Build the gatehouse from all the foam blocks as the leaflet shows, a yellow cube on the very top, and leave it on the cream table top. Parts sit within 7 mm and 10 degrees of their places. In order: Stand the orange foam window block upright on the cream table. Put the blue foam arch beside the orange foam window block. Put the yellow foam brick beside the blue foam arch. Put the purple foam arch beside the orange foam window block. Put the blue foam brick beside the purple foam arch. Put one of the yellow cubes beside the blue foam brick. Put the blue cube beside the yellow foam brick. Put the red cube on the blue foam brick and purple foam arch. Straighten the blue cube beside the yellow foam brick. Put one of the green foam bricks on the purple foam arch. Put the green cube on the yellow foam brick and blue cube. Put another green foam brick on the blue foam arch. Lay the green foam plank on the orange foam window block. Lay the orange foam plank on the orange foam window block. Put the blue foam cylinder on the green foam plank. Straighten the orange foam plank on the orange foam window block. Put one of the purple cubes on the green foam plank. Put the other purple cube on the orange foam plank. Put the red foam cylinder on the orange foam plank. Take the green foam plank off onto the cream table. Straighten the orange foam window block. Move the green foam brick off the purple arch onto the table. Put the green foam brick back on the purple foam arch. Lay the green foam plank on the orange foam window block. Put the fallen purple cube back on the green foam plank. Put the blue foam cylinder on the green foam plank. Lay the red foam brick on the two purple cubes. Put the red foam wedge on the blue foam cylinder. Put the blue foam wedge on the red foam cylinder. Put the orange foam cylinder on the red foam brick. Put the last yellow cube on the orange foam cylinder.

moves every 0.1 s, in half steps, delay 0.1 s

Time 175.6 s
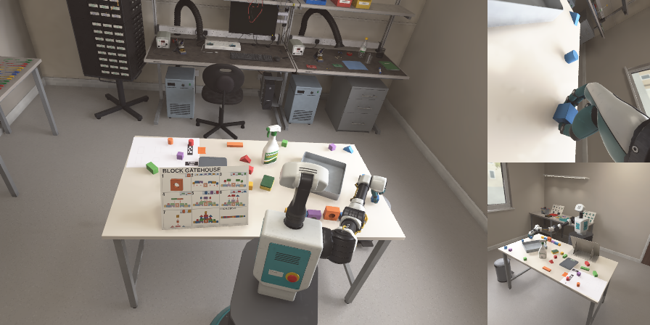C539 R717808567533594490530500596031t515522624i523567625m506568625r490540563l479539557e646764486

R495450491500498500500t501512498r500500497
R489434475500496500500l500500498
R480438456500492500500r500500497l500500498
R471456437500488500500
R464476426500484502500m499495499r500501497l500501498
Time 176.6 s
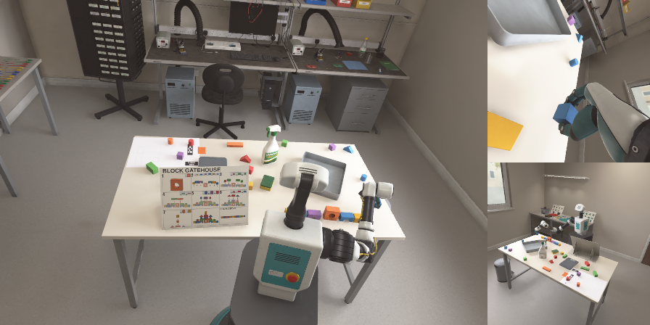C539 R704794539535594497510499600031t515521624i523567625m506567625r490542557l478541551e658786453

R461488423498484502500r500501499
R471492447498490502500
R484494474
R493496491500498502500
hold
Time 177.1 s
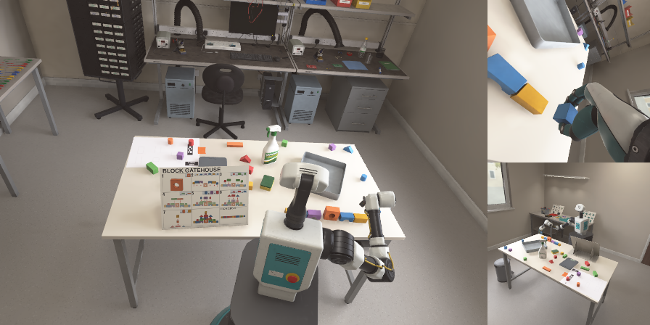C539 R698793528534594500502500600031t515521624i523567625m506567625r490542556l478541551e667783435

hold
hold
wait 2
R500498500
hold
hold
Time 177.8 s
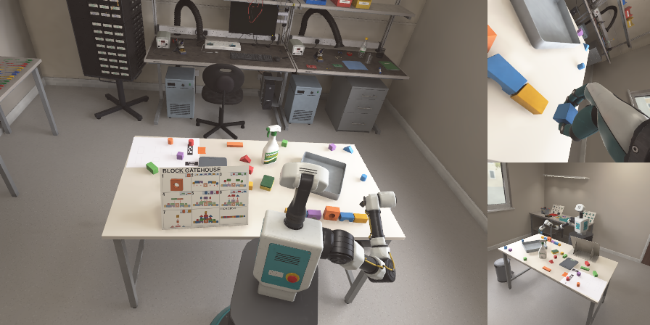C539 R698793528534594500502500600031t515521624i523567625m506567625r490542556l478541551e667783435

R498496498500500500500
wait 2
R496518503
R497542506500502500500
R495558507
R495556505
R494544501
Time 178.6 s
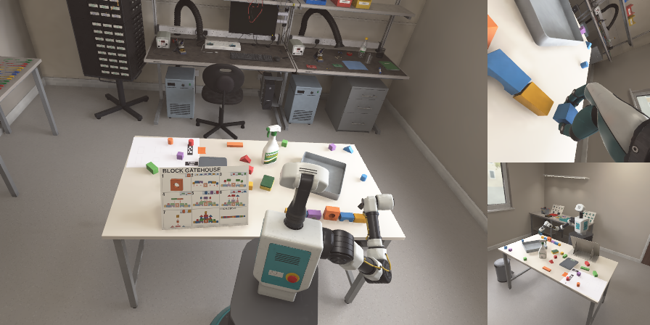C539 R698802529534594499503500600031t515521624i523567625m506567625r490542556l478541551e663788435

R496534499
R498522498
R498514498
R496506499
R496502499
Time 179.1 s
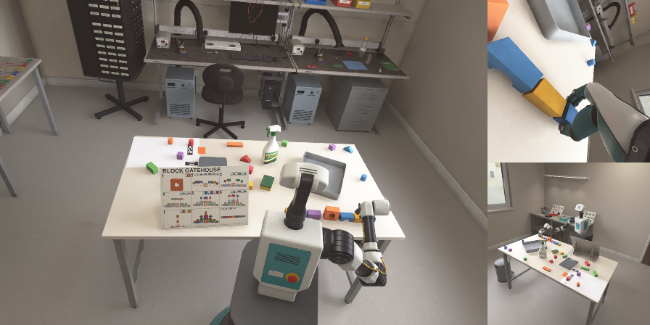C539 R698809529534594499503500600031t515521624i523567625m506567625r490542556l478541551e660790434

hold
hold
hold
R498492498
R500490498
R504488499
